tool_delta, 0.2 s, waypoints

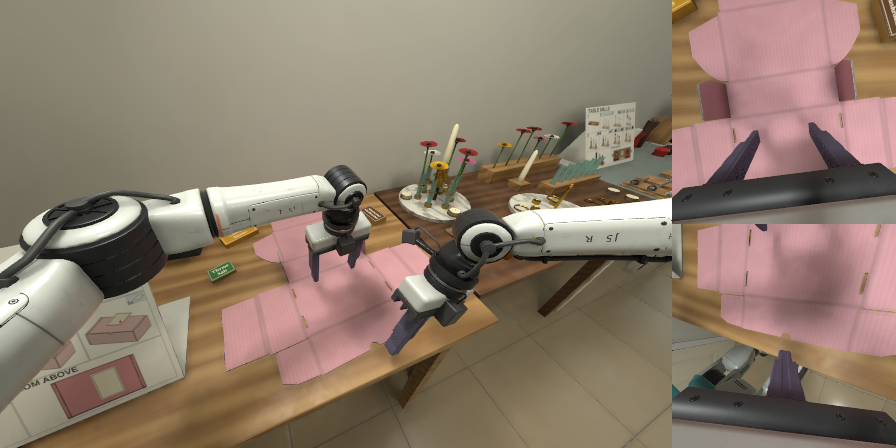R 109 440 191, -34 93 -16, 84 37 40, 0. L -6 441 377, -7 98 16, 91 0 42, 90. Camera 490, 0 62 79, 100 0 0

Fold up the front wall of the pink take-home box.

R502499500500500499500 L501497500500500500500
